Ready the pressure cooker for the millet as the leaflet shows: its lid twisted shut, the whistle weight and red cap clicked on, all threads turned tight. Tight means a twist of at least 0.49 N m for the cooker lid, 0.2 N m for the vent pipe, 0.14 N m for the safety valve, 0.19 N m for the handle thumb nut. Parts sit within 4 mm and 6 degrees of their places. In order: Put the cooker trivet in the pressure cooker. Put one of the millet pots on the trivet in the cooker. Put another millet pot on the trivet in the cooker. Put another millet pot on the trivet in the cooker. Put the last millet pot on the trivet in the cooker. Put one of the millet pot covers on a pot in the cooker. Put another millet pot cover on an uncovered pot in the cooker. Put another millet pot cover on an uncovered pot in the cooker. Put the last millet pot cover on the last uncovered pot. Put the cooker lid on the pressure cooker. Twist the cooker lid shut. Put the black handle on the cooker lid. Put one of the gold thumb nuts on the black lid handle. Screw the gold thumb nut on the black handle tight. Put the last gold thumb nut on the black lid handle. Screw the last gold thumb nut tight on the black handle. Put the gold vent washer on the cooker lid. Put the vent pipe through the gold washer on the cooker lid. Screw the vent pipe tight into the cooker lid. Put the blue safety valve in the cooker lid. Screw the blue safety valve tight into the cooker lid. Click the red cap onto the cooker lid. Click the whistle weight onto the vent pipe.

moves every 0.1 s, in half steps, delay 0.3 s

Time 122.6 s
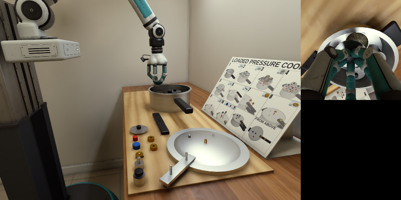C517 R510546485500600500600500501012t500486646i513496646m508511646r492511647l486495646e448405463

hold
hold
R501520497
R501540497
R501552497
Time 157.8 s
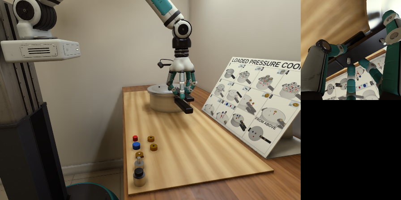C517 R532549432501600498599500516036t500473646i590471645m515521645r486521645l401468641e460414437

R498474501t500498500i513496492m501502501r498501501l489496491
R497452499i516495489m501502501r498502501l491497493
R497444499i512496491l493498494
R499448498i510497493l493498494
R499468498i505499497
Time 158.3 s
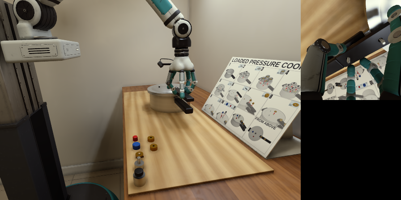C517 R532546433501600497599500516041t500471646i600467638m517523646r484523646l395466636e458411437

R497488499i503499498
hold
hold
Rt500497502i499500501m502503502r498503502l501500501
Rt500482506i493502506m511515505r490514505l507502506
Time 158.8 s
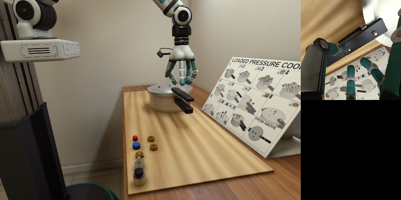C517 R532538432501600498599500516043t500470646i612464630m517524646r483524646l388464630e455408437

R499498498t500465505i483506512m523532505r477531505l517505512
Rt500450500i477508515m531542500r470542500l523508515
Rt500459496i479507511m527536495r473537495l521507511
Rt500472494i487504506l513504506
Ri494502503m507510496l506502503
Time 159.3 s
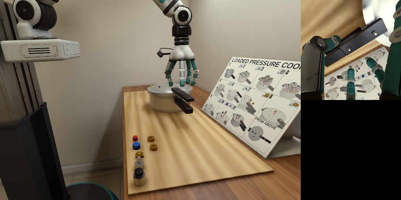C517 R532538432501600497599500516108t500438652i598468640m537550653r464550652l402468640e455408437

hold
Rr499501500
R496498495500496500500t500506501i497501500m499499500r501498500l503501500
R483498479500484500500t500514500i494502500m497496500r503495500l506502500
R468498460501466502500t500513500i492503500m495493500r505492500l508503500
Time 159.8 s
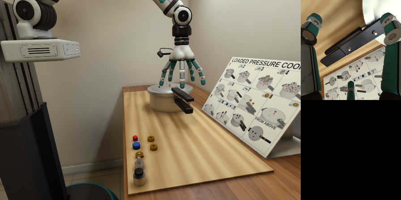C517 R532538432501600497599500516158t500410646i586472647m553572647r447573646l414472647e455408437

R450500433501444502500t500509500i491503500m494492500r506492500l509503500
R436502413501428502500t500505500i490503500m494492500r506492500l510503500
R428502406501422502500t500504500i490503500m494492500r507491500l510503500
R431504411501424502500t500504500i489503500m494492500r507491500l510503500
R447506430500440500500t500504500i489503500m494492500r507491500l510503500
